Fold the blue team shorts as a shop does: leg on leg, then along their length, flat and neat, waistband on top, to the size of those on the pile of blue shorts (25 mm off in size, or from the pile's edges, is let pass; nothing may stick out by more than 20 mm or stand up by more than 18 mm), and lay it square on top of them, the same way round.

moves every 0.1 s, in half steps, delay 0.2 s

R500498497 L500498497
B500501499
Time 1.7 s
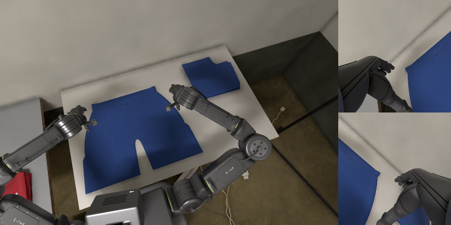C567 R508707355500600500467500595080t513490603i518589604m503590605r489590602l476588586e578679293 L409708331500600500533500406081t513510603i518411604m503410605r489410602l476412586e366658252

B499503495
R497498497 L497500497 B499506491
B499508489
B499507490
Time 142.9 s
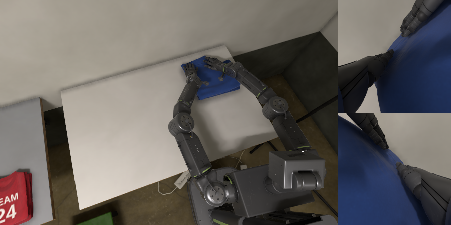C567 R572769437488598516442481579027t547587562i523621581m503634577r485622582l466603571e633725350 L537768425499598519504519402025t547413563i523378580m504372586r485379583l466397572e515711324

R502502496m500497504
R502504496 L500504497
L500504497m499502502r500500499
R502504496i500499501m500497503 L500506497r500500499
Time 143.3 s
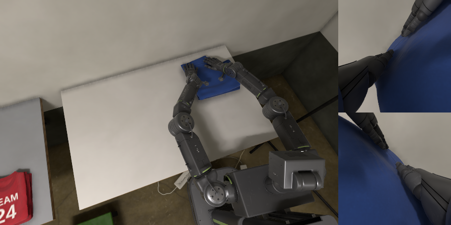C567 R572769437488598516442481579026t547587562i522621581m504631583r485622582l466603571e633725350 L537769425499598520504520402026t547413563i523378580m504371586r485379583l466397572e515711324

Lm499502502r500500499
R502504496m500497504 Lr500500499
Rm500496505 L500506497r500500498
R503506494r500499500 Li500501500r500500498
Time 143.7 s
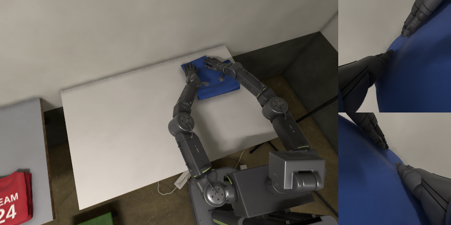C567 R572769437488598516442480579026t547587562i522621581m504630583r485622582l466603571e632725350 L537769425499598520503520402026t547413563i523378580m504371585r485379583l466397572e515712324

L500506494r500500497
R503506492m500495505 L502506493i500502501
R505504488i500499502m500495506 L502506490i500503502r500498494
R506504486 L503504489i500503503r500498496
R507504483i500498503m501494508 L504504486i500504504m500505505r500497495
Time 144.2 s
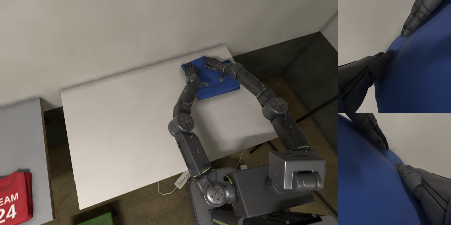C567 R572769437488598517442479579026t547587562i522621580m503631583r485622581l466603571e633725351 L537769425499598520504520402026t547413563i523378579m504370584r485379581l466397572e515712324

R507504483m501493508r500499502 L505504485i500504505m500505506r500500503
R505504485i500499502m501492509 L505504485i500505506m500506507r500502505
R505504485 L505506485i500505506
R504506486m501492508r501498502 Li500504506m500507507
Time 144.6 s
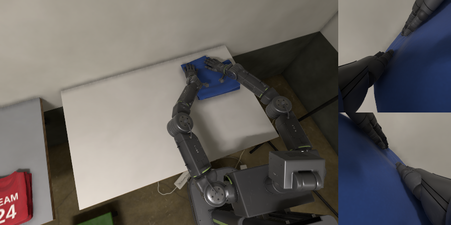C567 R573770435488598517442479579027t547587562i522622580m503631583r485622581l466603571e638725351 L538770424499598520504520402026t547413563i522379579m503369583r485375576l466397571e513711324

R503506489m501491509 L503508489i500504505m500507507
Lm501507508r500502502
Ri501500500m501491509 Li501505505m501507508
Lr500502503
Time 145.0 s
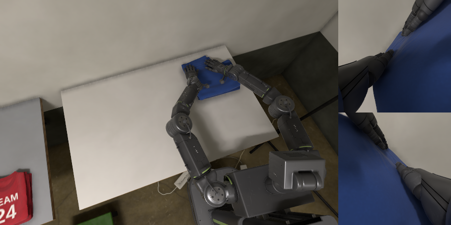C567 R573769434488598517443479579026t547587562i522621581m504630584r485622581l466603571e640724352 L538769422499598520504521402026t547413563i522378580m503370584r485377580l466397571e512710323

Ri501500499 Li501505506m501508508
Rm501491509 Lm501508508
Ri500500499r500499502 L502506496m501508509
R503506494i500500498m500490510
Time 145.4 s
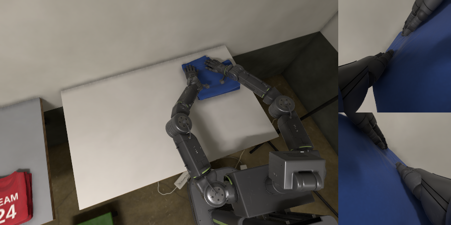C567 R573769434488598517443479579026t547587562i523621581m504630584r485622582l466603571e641724352 L538769422499598521504521402026t547413563i522379580m503370584r485378581l466397571e512710323

R503504494i500500497 L502506496i500505505m501508509
Ri500501496 L503504494
R503504494i501502495
R503504492i500500498 L503506492
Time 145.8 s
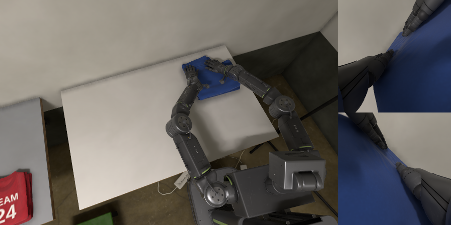C567 R573769434488598517443479579025t547587562i523621581m504629585r485622582l466603571e641724352 L538769422499598521504521402025t547413563i523380582m503371585r485378582l466397571e512710323

R503502489i500499502m500490510 L505504490r500501501
R505502488i500501501 L505504488
R505502488i500499503r501499501 L506502486m502508507r500502500
R505504488r501499500 L505504485
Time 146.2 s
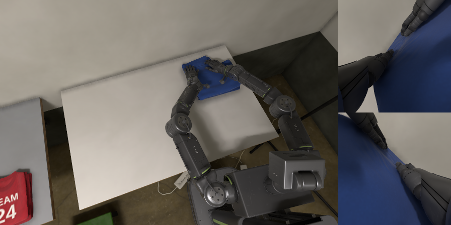C567 R573769433488598517442479579025t547587562i523621578m504629585r485622582l466603571e642724352 L538769422499598521504521402025t547413563i522380582m503371586r485378582l466397571e512710323

R505502488 L505504488i501503503
R503502489r500499500 L503502489
R503502492 Li500502502m501506506
Lr500500501
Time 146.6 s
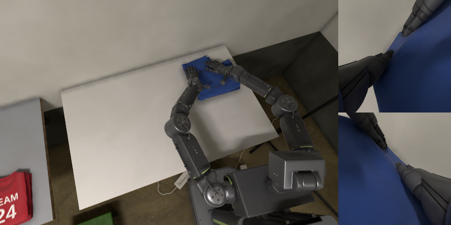C567 R574769432488598517442479579025t547587562i523621581m504628586r486621582l466603571e644723352 L539769420499598520504520402024t547413563i523381583m504372586r485380582l466397571e511709322

R503504494m501492508 Li500501501m501505505
hold
Rr500500501 Li500501501r500499500
Rm501492508 Li500501501
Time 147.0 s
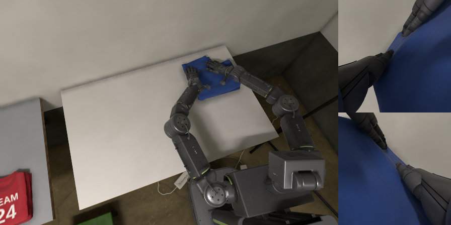C567 R574769431488598516442480579025t547587562i523621581m503628586r485621582l466603571e645723352 L539768419499598520504520402024t547413563i523381583m504372587r485379582l466397572e510708322

R502498496500500500500r500500501 L502504496m500504505
R502498496499500499500 Li500500501
R503498494m501493507 Lm500504504
R503496494496500498500r500500499 Li500501501
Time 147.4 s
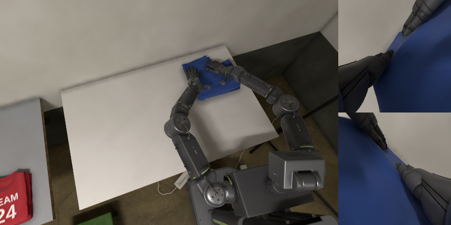C567 R574768431488598517443479579024t547587562i523621581m504627587r485621582l466603571e645723352 L539769419499598520504520402024t547413563i523380582m504372586r485378582l466397571e510708322

R502490496 Li500500499
R497486500496500501500m500495505
R490486504m500496503
R480490510497500506500m500499501 Li500499498
